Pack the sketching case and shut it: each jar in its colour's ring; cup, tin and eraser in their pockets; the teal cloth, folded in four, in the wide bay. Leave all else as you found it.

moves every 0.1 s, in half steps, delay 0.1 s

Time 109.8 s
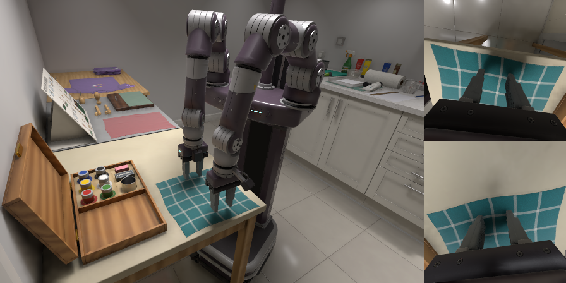C528 R489631423500600500587500549042e493507444 L513629382500600500413500451042e534508403

L498504501
hold
L501498502
hold
R504502502 L501502502
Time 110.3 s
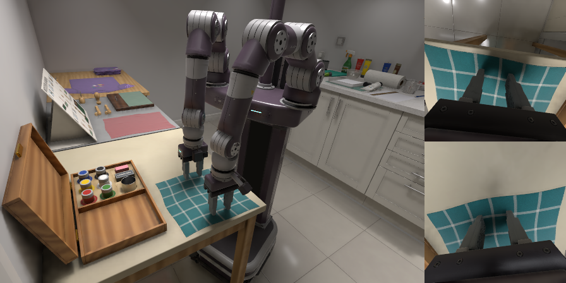C528 R489631423500600500587500549042e493507444 L513631382500600500413500451042e533510403

R505506503 L501504502
R505506503 L500504500498500501500
R501506502500498500500 L500504500
R501506502 L501506502
R501506502 L500506503
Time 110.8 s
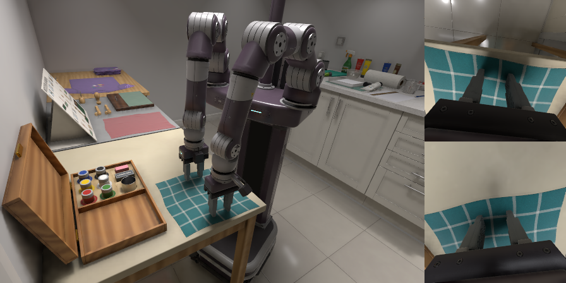C528 R490633424501600500587499549042e494508444 L513633382500600500413500451042e533511402

R501504502 L500504503
R498504501 L501504502
R498506501 L501506502
R501506502
R501506502
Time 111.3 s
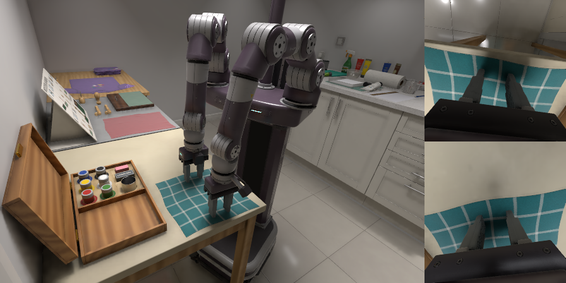C528 R490634424500600500587500549042e493510443 L513633382500600499413499451042e532512402

hold
hold
R501504502500500500490 L501506502500500500490
R501504502500500500490 L500504503500500500490
hold
hold
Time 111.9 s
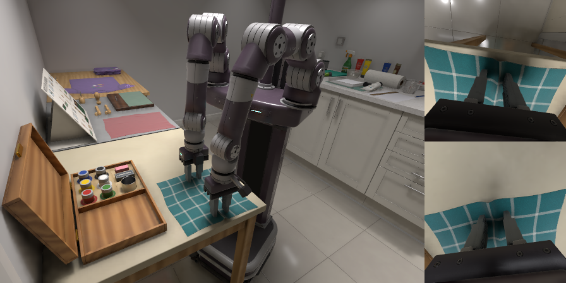C528 R490634424500600500587500549033e494510443 L512633382500600499413499451032e532512402

R501504502500500500492 L502506503502502499493
hold
R500504503 L502506503500500500500
hold
R501506504500500500493 L502504503502500499492
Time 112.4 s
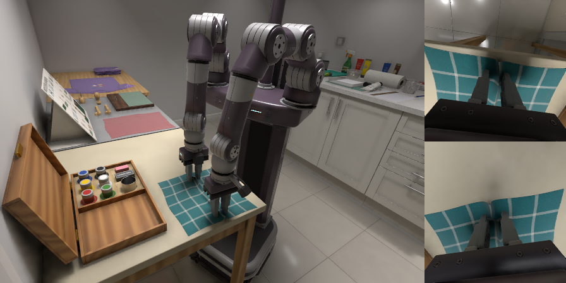C528 R490634424500600500587500549025e494510443 L512633382500600499413499451025e532512402

hold
R501504502500500500491 L501506502500500500492
R500504503500500500491
R500504503500500500497 L502506503500500500495
L502506503502500499495
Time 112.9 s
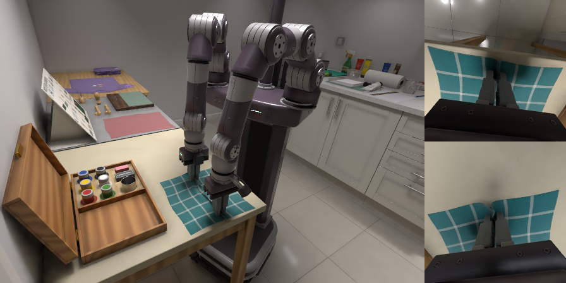C528 R490634424500600500587500549010e494510443 L512633382500600499413499451011e532512402

R501506502 L502506503
R500506503
hold
R501504504
hold
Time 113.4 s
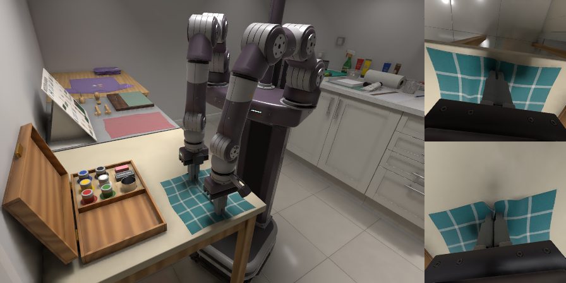C528 R490634424500600500587500549006e494510443 L512633382500600500413500451003e532513402

L504506502
hold
R500506503
L502504503500500500500
hold
L504506502
R501504504
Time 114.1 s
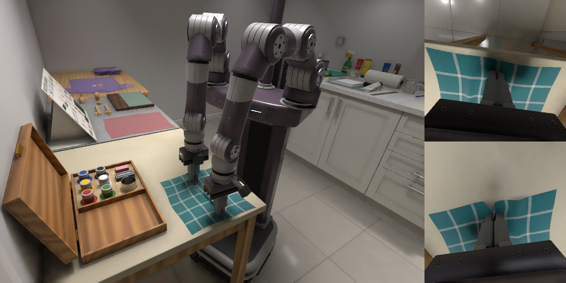C528 R490634424500600500587500549006e494510443 L512633382500600499413499451003e532512402

hold
hold
R500506503
hold
hold
hold
R501504504
hold
R500506503
hold
hold
hold
hold
R501504504
hold
R500506503
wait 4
R501504504
hold
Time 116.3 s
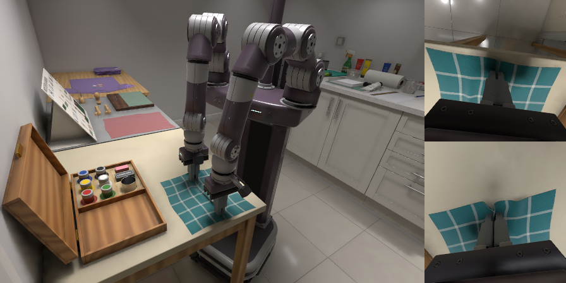C528 R490634424500600500587500549006e494510443 L512633382500600500413499451003e532512402

R500506503
hold
hold
hold
hold
hold
R501504504
hold
hold
R500506503
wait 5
R501504504
hold
hold
R501484504 L502486503
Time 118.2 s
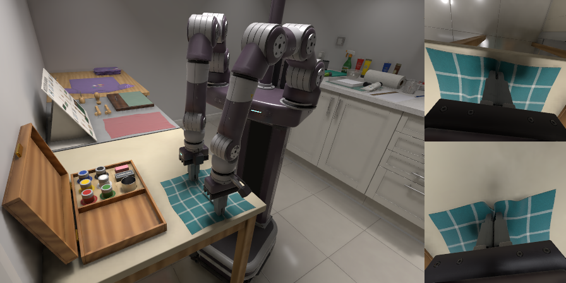C528 R490634424500600500587500549006e494510443 L512633382500600500413499451003e532512402

R501462504500502500500 L501462502
R502438503500502500495 L500436500500502500500
R502420506 L501420502
R503414508500502500500 L502414506
R507418512500504500500 L503418510500502500500
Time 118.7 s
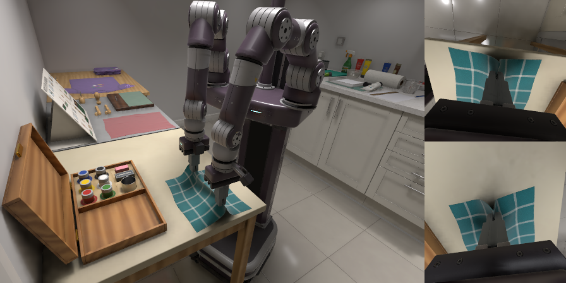C528 R490622424500600500587500549002e495499448 L513621382499600500412499452003e536502405

R513434520503508500500 L503434513502508499500
R521448529503512500500 L502448519502514499500
R531456539502518499500 L501456527500520500500
R540460550502524499500 L502460534500524500500
R545462556500528500500 L505462542502526499500
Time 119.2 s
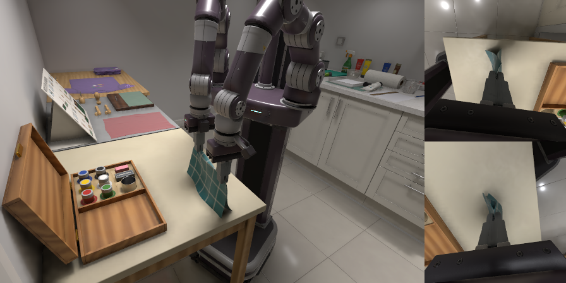C528 R495604430500600500592500540002e499484460 L513604386499600500408499461003e541488413

R546466555500526500500 L506466543502526499500
R538482544502520499500 L505480535500520500500
R524500530502514499500 L501498524500514500500
R506526513502508499500 L493526511
R490546503 L484546502502502499500
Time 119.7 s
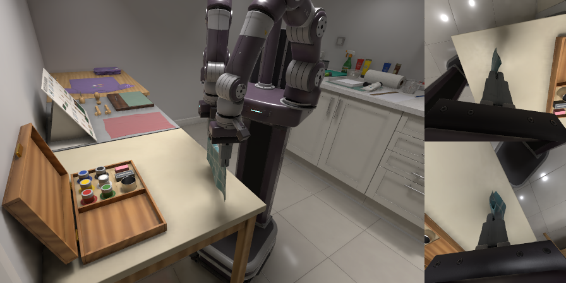C528 R505598442500600499598501520002e506477469 L514597396499600499402499480003e543482420

R469548496 L468550495
R452542495 L454542493
R444538494 L445538495
R443536492 L444536494
R443536492 L445536492
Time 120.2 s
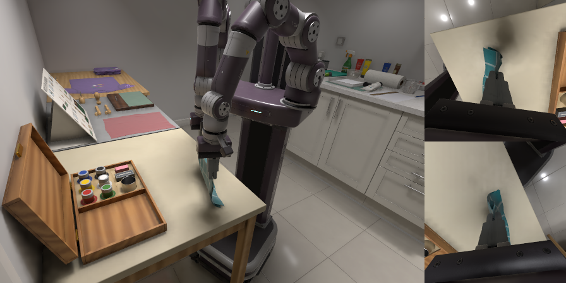C528 R496611441501600500598499519002e498486460 L504610394501600501402501481003e533493416

R445538492 L445538492
R445542492 L445542492
R445542492 L448542493
R448540493 L450540491
R451538493 L451538493
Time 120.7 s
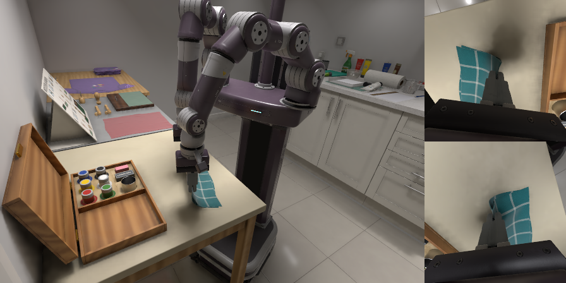C528 R480622439501600500598499519002e486497454 L489621392501600501402501481003e523508414

R454534493 L454534493
R457528494 L458528492
R464522493 L465524495
R471518495 L472520497
R484510500 L483508498
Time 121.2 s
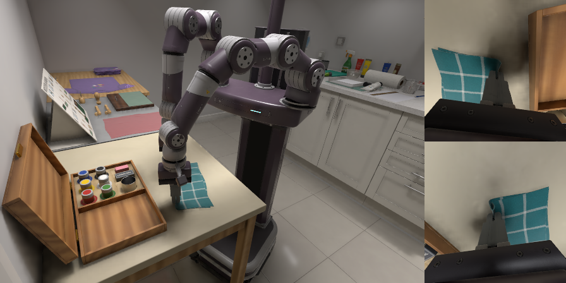C528 R468631437500600500598500519002e476506452 L477631390501600501402501481003e517522414

hold
hold
hold
hold
hold
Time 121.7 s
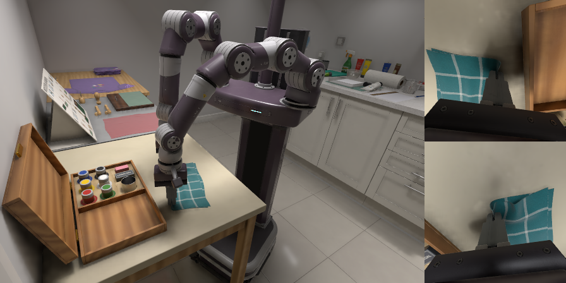C528 R466633436500600500598500519002e475507452 L474632389500600500402500481003e516525414

L503500500
L504500499
hold
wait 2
R501500502500500500516 L500498500500500500515
hold
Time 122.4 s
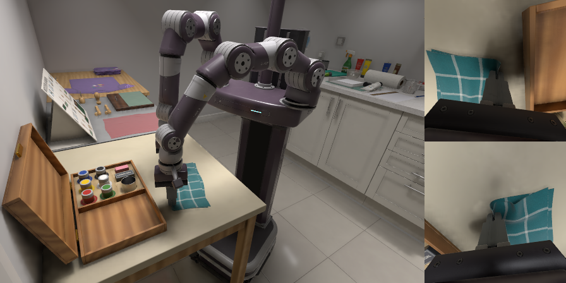C528 R466633436500600500598500519002e475507452 L475632389500600500402500481003e516525414

hold
hold
hold
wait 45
R497488500500498500500 L503488500498498501500
R489470499500494500500 L501470502498494501500
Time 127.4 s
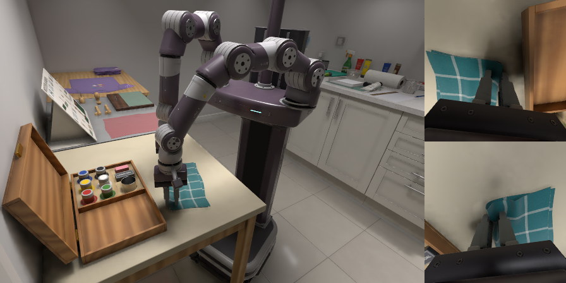C528 R466633436500600500598500519018e475508452 L474632389500600500402500481018e516525414

R485462497500488500500 L502460503500488500500
R486466496500484500500 L509466505500484500500
R489476493500480500503 L522478508500480500503
R493486491500472500500 L535486515502472499500
R496492488501466502500 L542490520502466499500
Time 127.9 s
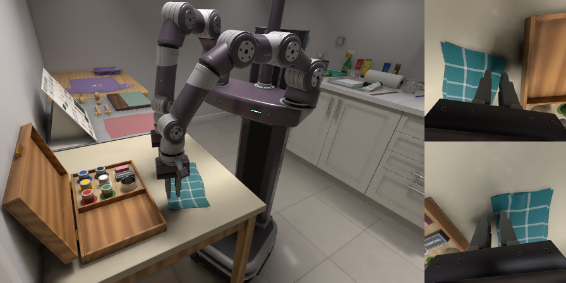C528 R462625435500600500595500531021e474502455 L476625390499600500405499469021e518517415

R497494487501464502500 L544492524499464498500
R499492486500464500503 L543492525499464498503
R502492486500464500500 L542492528500464500500
R503494482500464500500 L540494527502464499500
R505496481500464500500 L538496529502464499500
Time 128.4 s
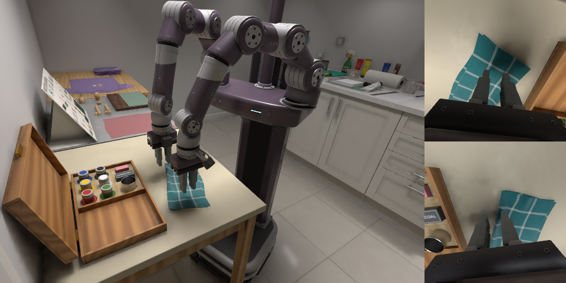C528 R461624431500600500579500561024e475501454 L487623396499600499421499439024e522508417

R507498479500464500505 L534496529500464500505
R508500478498462501500 L529498530500462500500
R511502478498462501500 L525502531502462499503
R514502479500464500500 L522502531502464499500
R515502478500464500505 L519502531499464498503
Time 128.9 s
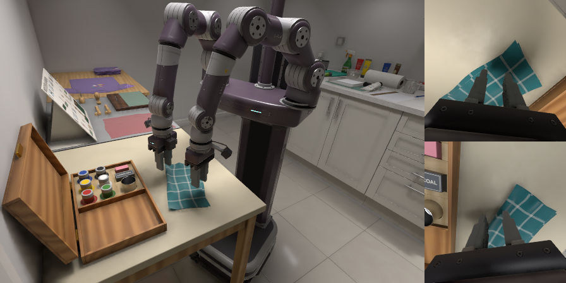C528 R463624425500600500553500585029e477503451 L496623404499600500447499415032e524504420

R517504479499464498500 L518504529499464498500
R519504479499464498503 L515504529500464500500
R521504481500464500500 L515502529502464499500
R523502484498464501500 L511502527502464499505
R523502484498466501500 L510504525500464500500
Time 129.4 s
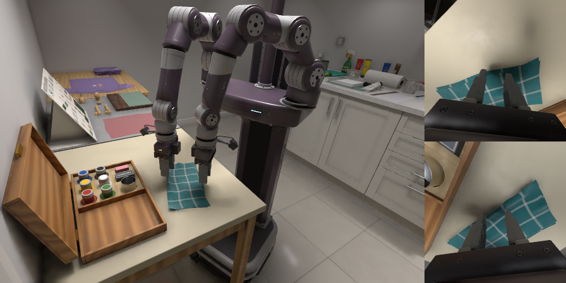C528 R468625419500600501520499598037e480505448 L500624412500600499480500402035e524502424

R522506485500470500504 L507506522500468500500
R517508489500476500500 L504506518500476500500
R511508491499480498500 L502508512500482500500
R507510492499482498500 L502510509500484500500
R505510493500486500500 L499510508501486502503
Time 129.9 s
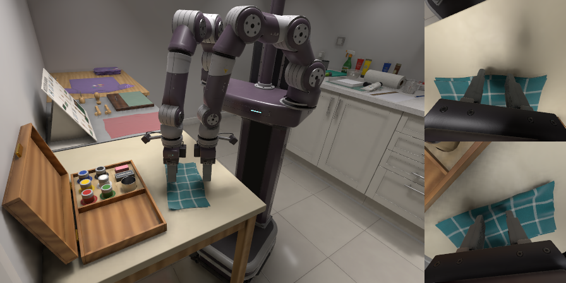C528 R473627415500600500493500600041e483507445 L501626417501600500507500400040e522503427

R505510496498488501500 L499510508501488502500
R503506498498492501500 L499508506500490500500
hold
R501500502
R501500502500500500500
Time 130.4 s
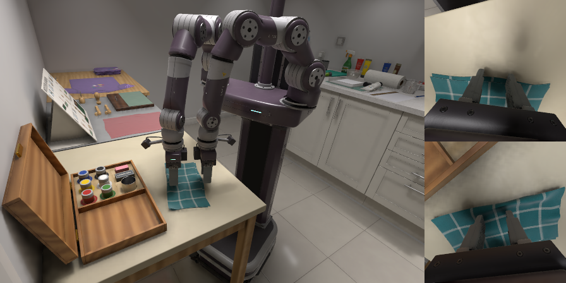C528 R473630414500600500484500599041e484510444 L501629419501600500517500402043e521505428

hold
hold
hold
R497500502500496500529 L496502501500498500527
R490504503500490500500 L486506501500492500500
R488510502500492500500 L484510502498492501500
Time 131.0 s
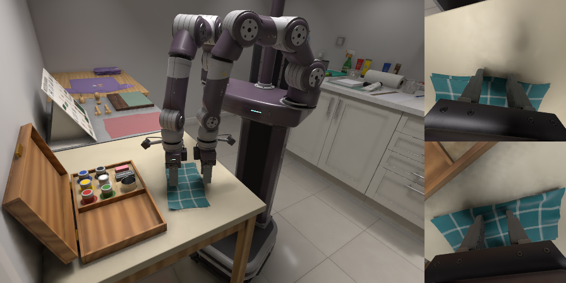C528 R473630414500600500482500598056e483510444 L500629419501600500518500402060e521506428

R496514501500496500500 L491514502498496501500
R501512502 L498514501
R501508502 L503508500
R501506502 L503504500
R501504502 L501504502
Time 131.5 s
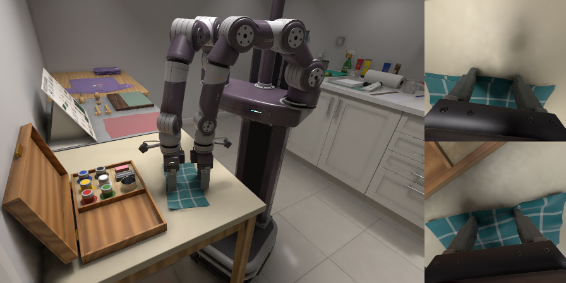C528 R471633414500600501478499598070e482513443 L498632419500600500521500402070e519509428

L501506502
R503502500 L501506502
L501506502
R501504502
R500504500500500500490 L503506500502500499490
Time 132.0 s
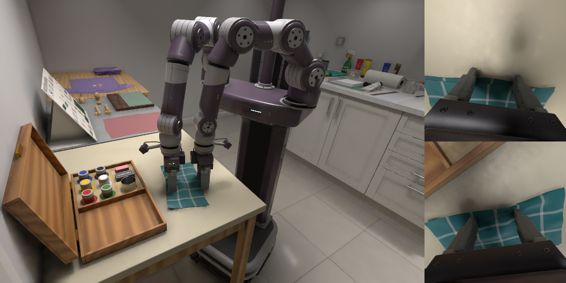C528 R471634414500600500478500598070e482514443 L498633419500600499522499402070e519510428

R501504502 L501506502502500499490
R501506502 L501506502
hold
R501504502500500500490 L502504503502500499490
R500504503500500500490 L504504502502500499490
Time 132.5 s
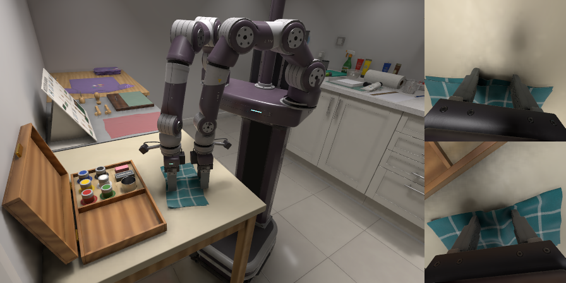C528 R471634414500600500478500598061e482514443 L498633419500600499522499402060e519510428

R500506503 L504506502
hold
R501504502500500500490 L504504502502500499490
R502504503500500500490 L502504503502500499490
L502506503
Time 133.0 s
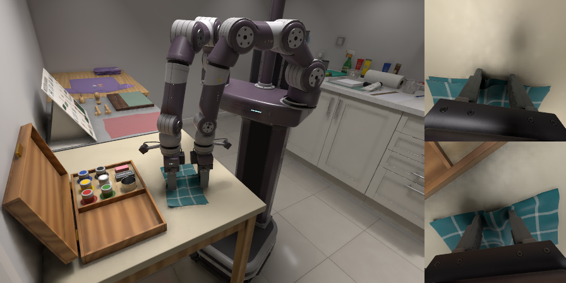C528 R471634414500600500478500598042e482514443 L498633419500600499522499402040e519510428

R502506503500500500503 L502506503503502500503
R502506503500500500492 L502506503503502500492
R500506503502500499490 L504504502502500499490
hold
L504506502
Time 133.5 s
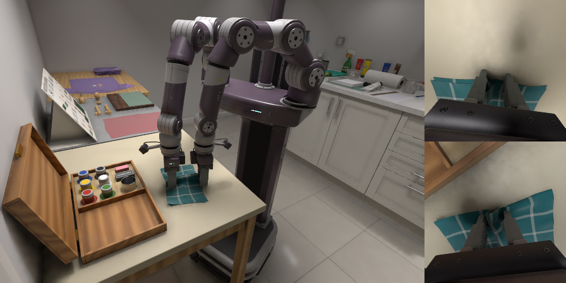C528 R471634414500600500478500598034e482514443 L498633419500600499522499402033e519510428

R501504502500500500490 L504506502502500499490
R502504503500500500490 L504506502502500499490
hold
R502506503 L502506503502500499503
R502506503500500500490 L502504503502500499492
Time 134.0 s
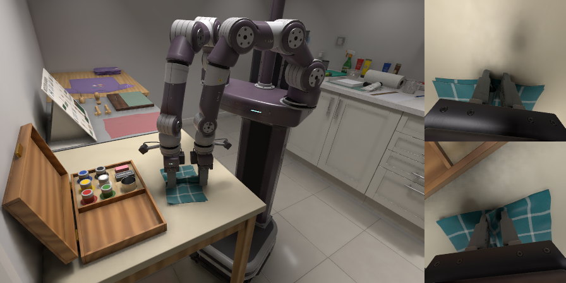C528 R471634414500600500478500598024e482514443 L498633419500600499522500402024e519510427

R500506503500500500490 L504506502502500499490
L504506502502500499490
hold
R501504502500502500493 L504506502500500497492
L504506502500500497492
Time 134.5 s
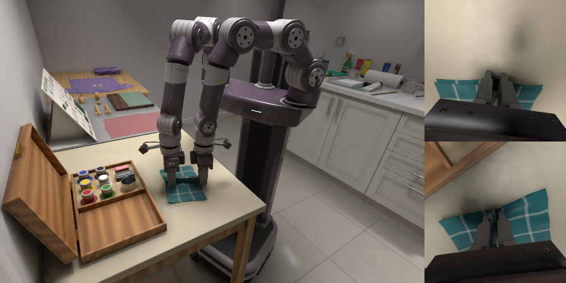C528 R471634414500600500478500597015e482514443 L498633419499600500522500402017e519510427

R502506503
hold
L504504502502500499495
R501506502
L506506501
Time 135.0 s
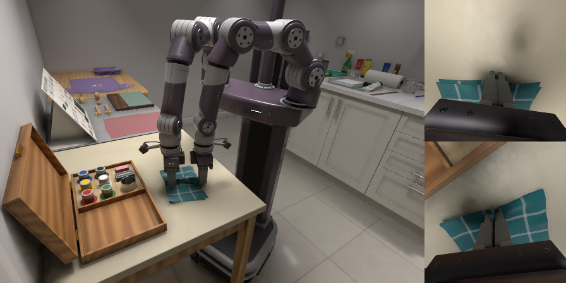C528 R471634414500600500479500598008e482514443 L498633419500600500522500402003e519510428

hold
R501504502
hold
R501506502
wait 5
R501504502
hold
R501506502
hold
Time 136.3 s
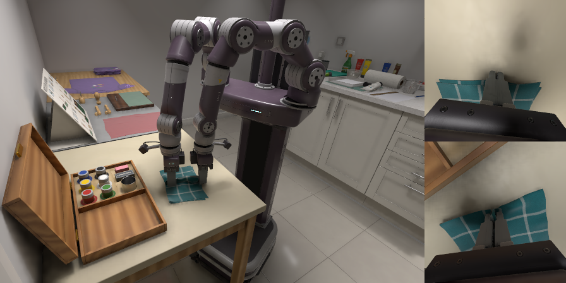C528 R471634414500600500478500598008e482514443 L498633419500600500522500402003e519510427

hold
hold
hold
hold
hold
hold
R501504502
hold
R501506502
hold
hold
hold
hold
hold
hold
hold
R501504502
hold
R501506502
hold
hold
hold
hold
hold
hold
hold
R501504502
hold
R501506502
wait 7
R501494502 L506496501
R501480502 L506484501
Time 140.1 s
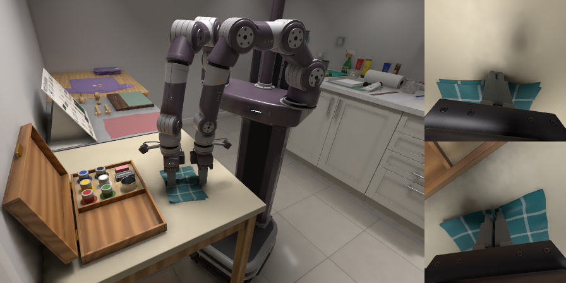C528 R471634414500600500478500598008e482514443 L498633419500600500522500402002e519510427

R501466502 L504468502
R502460503500500500495 L502458503
R502464503 L502466503
R501474502 L501476502
R500488500 L500488500
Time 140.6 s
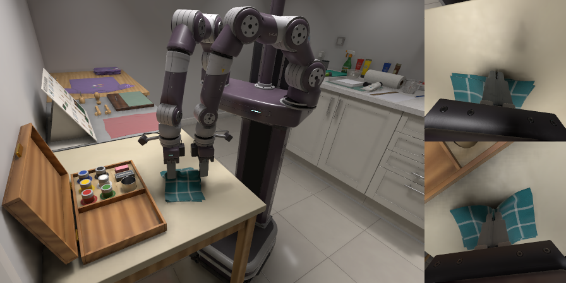C528 R471625414500600500478500598004e483507445 L498625419500600500522500402002e521503429

hold
hold
hold
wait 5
R503498500
hold
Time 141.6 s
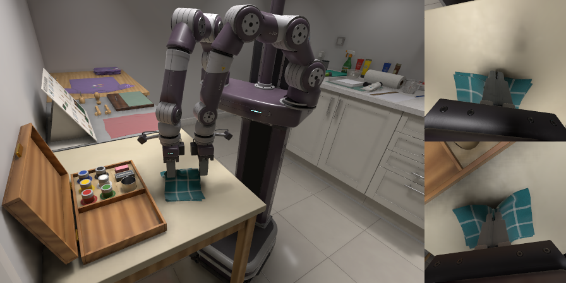C528 R471625414500600500479500598004e483506446 L498624419501600500522500402002e522502429

hold
hold
R504480499 L503480500
R506462498 L506460498
R512454496500502500500 L512452493498502501500
R516456495501506502500 L516456488500506500500
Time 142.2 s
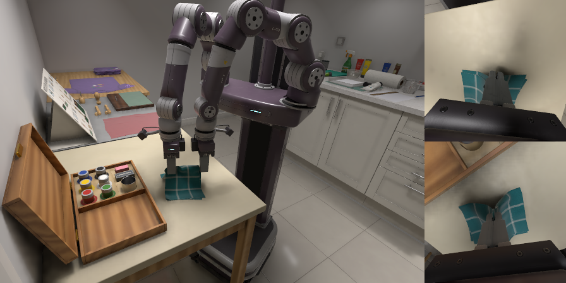C528 R472620414500600500479501598004e484503447 L499619418500600500522500402002e524499429

R518462493501514502500 L518464481500516500500
R519470495502522499500 L522470473500524500500
R525476493502526499500 L525474467500526500500
R528478490500530500500 L528478465499528498500
R534478488500530500500 L531480462499530498500
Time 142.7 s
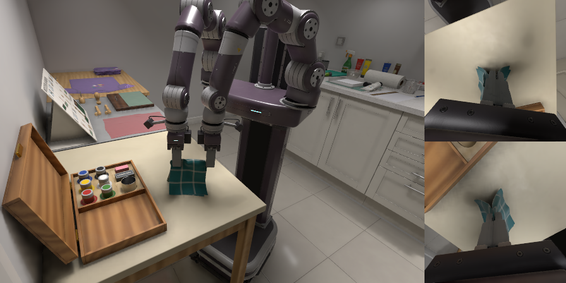C528 R478611411500600500497500600004e488496449 L504610411499600500503500400002e531491426

R537480489500530500500 L533480461500530500500
R537480486500530500500 L534480460500530500500
R537480486499530498500 L532480459499530498500
R538480487499530498500 L529480459499530498500
R538480487500530500500 L530482461500530500500
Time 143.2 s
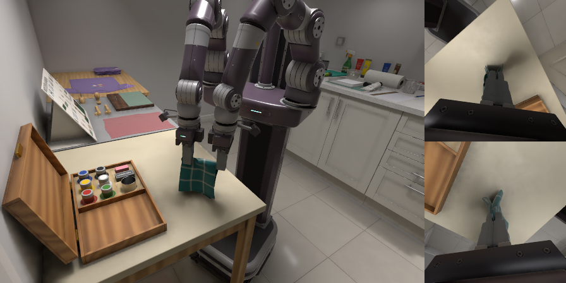C528 R487606408500600500526500597004e495493449 L513605400500600500474500403002e539486420

R538480487500530500500 L529480462500530500500
R540482486500530500500 L529480462497530500500
R542482485500530500500 L526480462497530500500
R542480485500530500500 L526480462500532500500
R540480486499530498500 L527480463500530500500
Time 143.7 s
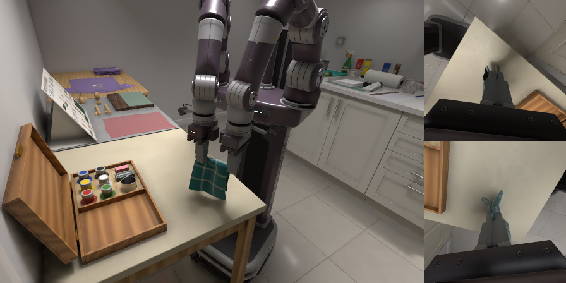C528 R499601403499600500553500585004e502491449 L521599389499600500447500415002e546483416

R542482485500530497500 L524480463499530498500
R543482484500530500500 L523480464499530498500
R540482486500528500500 L522482467500528500500
R533484489499522498500 L517486476500522500500
R521490494499514498500 L510490484499514498500
